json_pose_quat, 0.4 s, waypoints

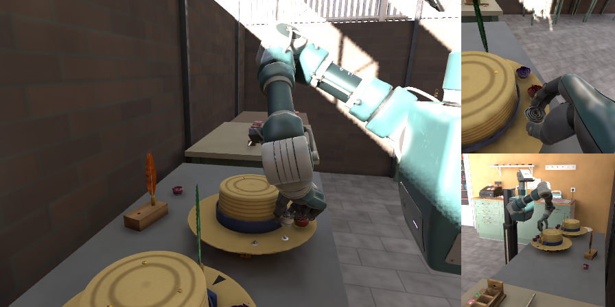R 311 -84 126, 34 -27 -90, -63 -77 -1, 26, tips 15 26 124, 23 66 126, 7 67 125, -10 43 56, -22 41 51. Base. Camera 250 498 433, 30 -91 -28, -95 -31 0
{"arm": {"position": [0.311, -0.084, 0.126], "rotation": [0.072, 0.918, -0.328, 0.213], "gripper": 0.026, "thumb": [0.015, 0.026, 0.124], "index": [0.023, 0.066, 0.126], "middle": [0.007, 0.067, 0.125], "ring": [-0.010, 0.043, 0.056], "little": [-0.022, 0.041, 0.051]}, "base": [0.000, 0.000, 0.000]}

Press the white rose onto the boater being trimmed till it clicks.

{"arm": {"position": [0.311, -0.083, 0.116], "rotation": [0.082, 0.917, -0.328, 0.212], "gripper": 0.011, "thumb": [0.017, 0.041, 0.120], "index": [0.022, 0.058, 0.123], "middle": [0.006, 0.060, 0.123], "ring": [-0.010, 0.042, 0.056], "little": [-0.021, 0.041, 0.051]}}
